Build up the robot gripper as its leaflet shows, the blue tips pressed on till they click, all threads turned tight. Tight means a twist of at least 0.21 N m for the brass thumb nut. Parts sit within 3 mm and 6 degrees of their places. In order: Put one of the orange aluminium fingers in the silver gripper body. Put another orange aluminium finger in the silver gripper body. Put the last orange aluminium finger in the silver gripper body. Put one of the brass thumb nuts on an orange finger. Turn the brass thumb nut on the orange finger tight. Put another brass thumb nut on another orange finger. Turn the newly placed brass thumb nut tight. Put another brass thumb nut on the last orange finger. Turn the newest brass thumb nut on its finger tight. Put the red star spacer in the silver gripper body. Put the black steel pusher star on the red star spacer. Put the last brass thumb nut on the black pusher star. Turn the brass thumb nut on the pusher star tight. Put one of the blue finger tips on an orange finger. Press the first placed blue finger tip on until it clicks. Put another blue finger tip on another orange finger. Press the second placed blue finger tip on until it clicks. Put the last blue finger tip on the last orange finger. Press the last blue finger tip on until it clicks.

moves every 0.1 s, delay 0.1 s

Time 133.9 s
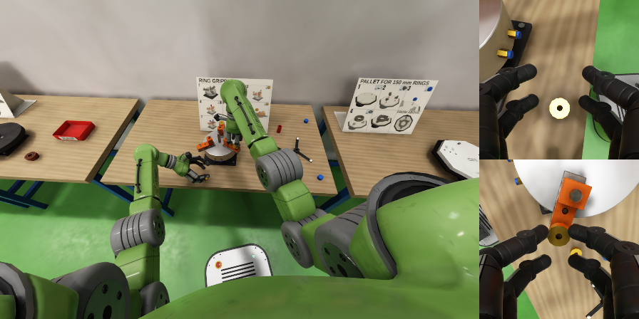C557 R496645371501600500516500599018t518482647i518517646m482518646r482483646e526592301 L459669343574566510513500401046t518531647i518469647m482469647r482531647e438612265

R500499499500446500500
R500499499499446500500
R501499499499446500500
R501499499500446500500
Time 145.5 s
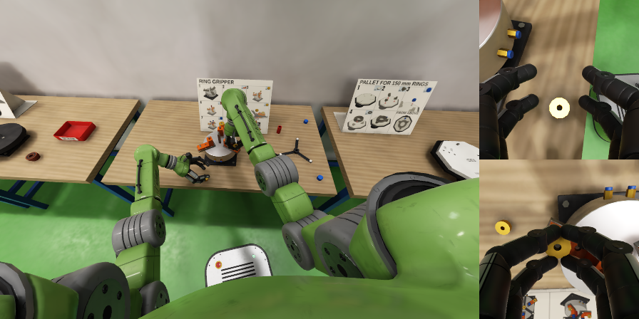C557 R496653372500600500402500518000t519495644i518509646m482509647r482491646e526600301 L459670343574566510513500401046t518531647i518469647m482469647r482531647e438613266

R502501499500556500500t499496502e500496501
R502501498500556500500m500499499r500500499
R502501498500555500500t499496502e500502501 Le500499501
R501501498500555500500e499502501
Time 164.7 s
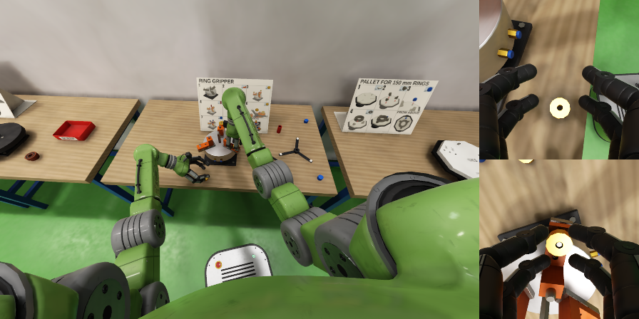C557 R496652371500600500466500406019t518482646i518517647m482518646r482482647e525609302 L459669343574566510513500401046t518531647i518469647m482469647r482531647e438612265

R500499499500445500500
R500500499500444500500e500502502
R499500499500446500500t500502500i500497500m500498500r500501500
R499502499500459500500t500504500i500495500m500495500r500503500e499501502
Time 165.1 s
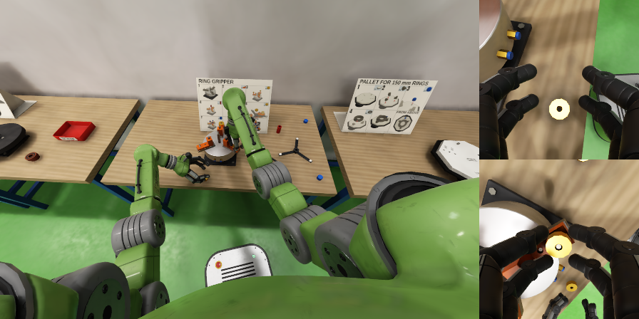C557 R496653371500600500555500417018t518483646i518517647m482518646r482485646e525612303 L458669343574566510513500401046t518531647i518469647m482469647r482531647e438613265

R499504499500474500500i500495500r500503501
R500503498500488500500t500504501m500495501
R501500498500496500500t500505498i500490496m500491497r500508497
Rt500513494i500479490m500480490r500520490
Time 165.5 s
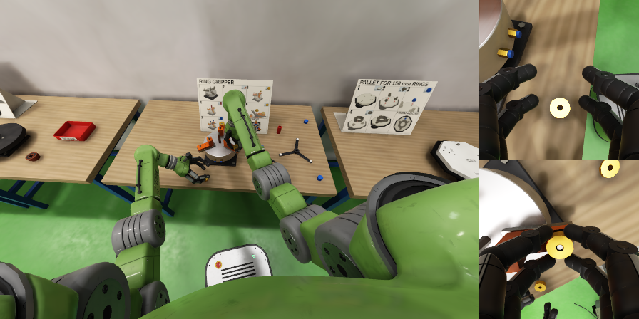C557 R496654371500600500580500440009t518487647i518513647m482513647r482488647e525614303 L459670343574566510513500401046t518531647i518469647m482469647r482531647e438613265

R501499499t500501500i500500501m500500499r500499500
R500499500500504500500t500498501i500502501m500501501r500498501
R500499500500521500500t500502499i500496498m500496499r500503499
R501499499500539500500t500507497i500489495m500488495r500510496
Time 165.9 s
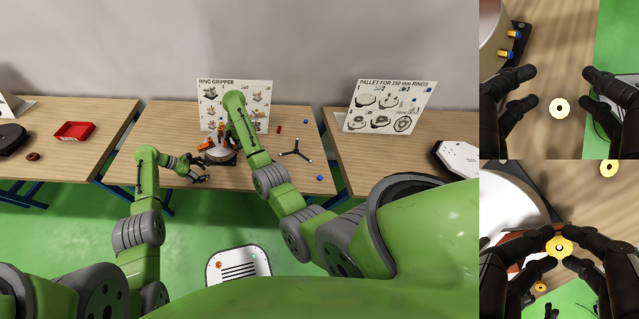C557 R496654371500600500576499435005t518489646i518510646m482511646r482490646e525614303 L459670343574566510513500401046t518531647i518469647m482469647r482531647e438613266

R501499499501548500500
R501499499501550500500m500490496
R501499499500550500500t500504498i500492497m500491497r500507497
R501499499500549500500t500503499i500493498m500493498r500506498
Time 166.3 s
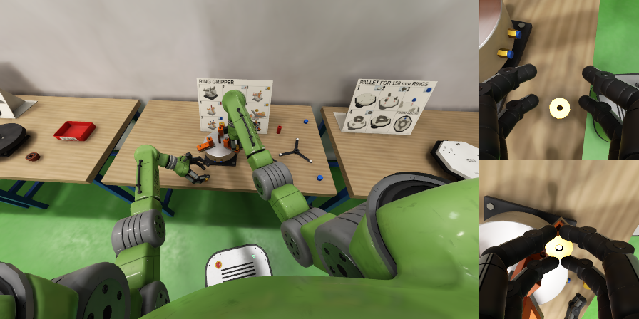C557 R496654371500600500516500401001t519491645i518508645m482509645r482492645e525611302 L459670343574566510513500401046t518531647i518469647m482469647r482531647e438613265

R501499499500550500500i500495498m500494498r500505498
R501500499500550500500t499502500i500496498m500495498r500504499
R501500499500549500500t499501500i500497499m500496499r500503499
R501500499501549500500t499500500i500498499m500498499r500501499
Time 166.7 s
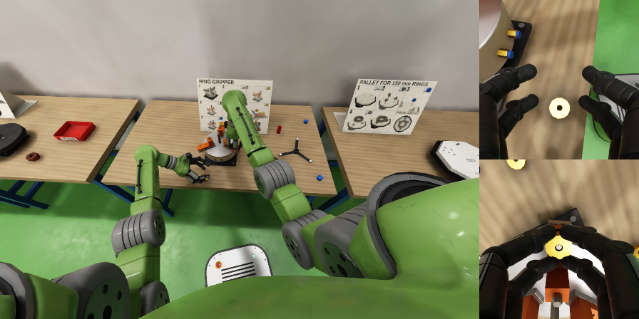C557 R496654371500600500453500412002t519490646i518508646m482509646r482492645e526607302 L459670343574566510513500401046t518531647i518469647m482469647r482531647e438613266

R501500499500550500500i500499500m500498499r500501500
R501500499500550500500t500499500m500499499r501500500
R501500499500549500500i500501500e500495502
R501500499500546500500m500499500
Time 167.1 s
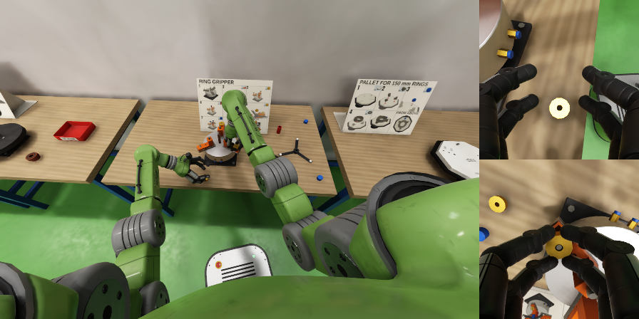C557 R496654371500600500406500467004t518489646i518509646m482510646r482491646e526603301 L459670343574566510513500401046t518531647i518469647m482469647r482531647e438613266

R501500499500529500500
R500500499500511500500m500501500r500499500
Rt500499500i500501500m500502500
Rt500498500m500503500r500497500
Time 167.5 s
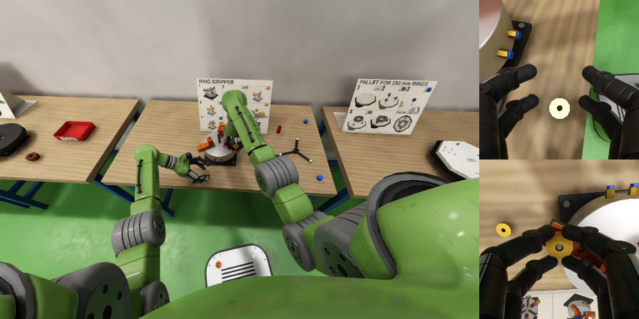C557 R496654371500600500401500511006t518488646i518510646m482510646r482490646e526601301 L459670343574566510513500401046t518531647i518469647m482469647r482531647e438613266

Rt500497500i500503500m500504500r500497500
Rt500496500i500505500m500507500r500495500
Ri500505500m500507500r500495500
Ri500504500m500508501r500497500
